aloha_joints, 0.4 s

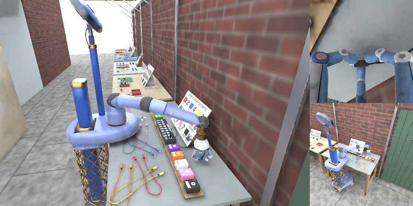R joints -121 -76 -130 49 -52 69 -32, 552 -421 868, 5 -4 -100, 98 18 4, 16, tips 0 -15 131, 15 8 132, -15 8 132. Torso joints 576. Base. Camera 112 -1262 1618, 17 91 -38, 98 -19 -2
[-2.117, -1.322, -2.268, 0.851, -0.912, 1.198, -0.552, 0.11, 0.000, -0.015, 0.131, 0.015, 0.008, 0.132, -0.015, 0.008, 0.132, 0.576, 0.000, 0.000, 0.000]

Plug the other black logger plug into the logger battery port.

[-2.111, -1.328, -2.254, 0.848, -0.935, 1.195, -0.673, 0.01, 0.000, -0.014, 0.130, 0.012, 0.007, 0.130, -0.011, 0.006, 0.130, 0.576, 0.000, 0.000, 0.000]
